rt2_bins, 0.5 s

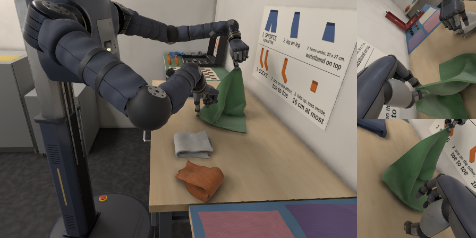R 461 73 243, 7 15 -99, 51 85 17, 32, tips 15 14 124, 15 79 125, 6 43 74, -10 40 66, -22 39 60. L 602 320 358, 17 -23 -96, -17 95 -26, 0, tips 14 -38 125, 16 -54 126, 6 -45 63, -10 -43 56, -22 -42 51. Base. Camera 451 -801 624, -9 89 -45, 99 12 4

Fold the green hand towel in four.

0 117 154 124 119 129 120 171 128 128 128 128 128 128 128 128 128 128 128 128 128 128 128 131 158 89 128 123 120 255 128 128 128 128 128 128 128 128 128 128 128 128 128 128 128 128 128 128
